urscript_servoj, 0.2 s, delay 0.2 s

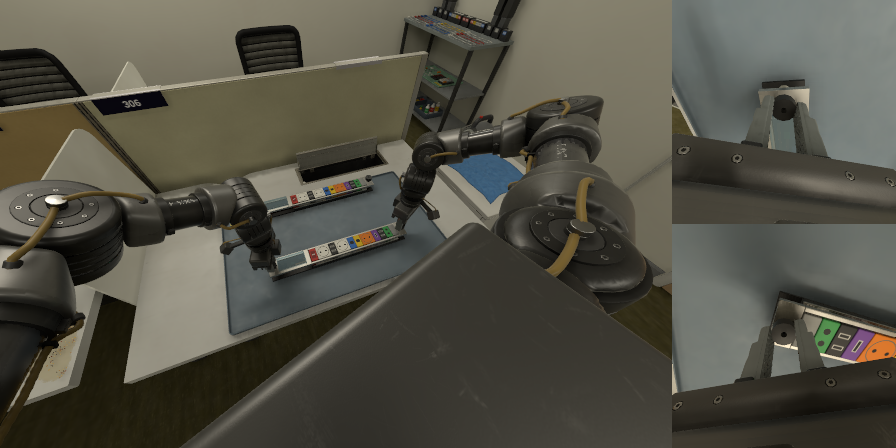R joints 80 77 -109 111 -64 -12 109, 357 -505 64, 0 0 -100, -23 97 0, 25. L joints 90 -16 -122 72 -59 8 -122, 483 -71 66, 0 1 -100, 84 -55 0, 24. Torso joints 739. Base. Head -36 53. Camera 111 -45 686, 49 -36 -80, -59 -81 0
servoj([1.3998, 1.3377, -1.8979, 1.9412, -1.1171, -0.2106, 1.9012]) # right
rq_move(197) # right
servoj([1.5624, -0.2852, -2.1332, 1.2651, -1.0354, 0.1483, -2.1243]) # left
rq_move(199) # left
set_torso([0.739])
set_base([0.000, 0.000, 0.0000])
set_head([-0.6306, 0.9222])

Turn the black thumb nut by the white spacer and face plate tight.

servoj([1.4207, 1.3383, -1.9215, 1.9465, -1.1136, -0.2100, 2.3775]) # right
rq_move(220) # right
servoj([1.5677, -0.2851, -2.1364, 1.2725, -1.0315, 0.1506, -2.1433]) # left
rq_move(221) # left
